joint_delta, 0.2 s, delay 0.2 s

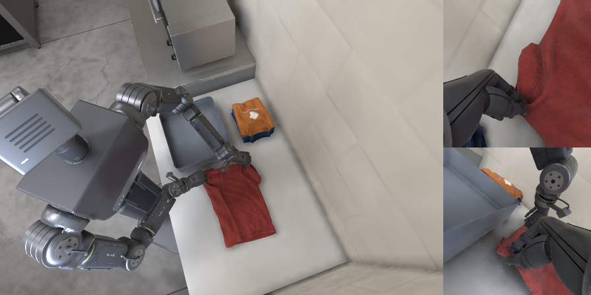R joints 13 6 -92 80 -35 -33 72, 220 191 50, 7 31 -95, 62 73 29, 1, tips 12 30 106, 19 43 106, 3 44 107, -11 39 103, -24 40 92. L joints -5 39 -33 88 -9 -45 62, 393 333 19, -4 14 -99, -97 -23 0, 0, tips 13 -33 106, 19 -43 106, 2 -40 105, -10 -38 102, -23 -40 92. Torso joints 938. Base. Camera 490 -78 1208, -18 35 -92, 93 35 -5

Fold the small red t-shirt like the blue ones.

R538479474492615465448499t504529487i497484493m501490495r500499500l500500500 L489496502508485496507500t503472487i497515494m502507496r500499500l500499500 B500500500
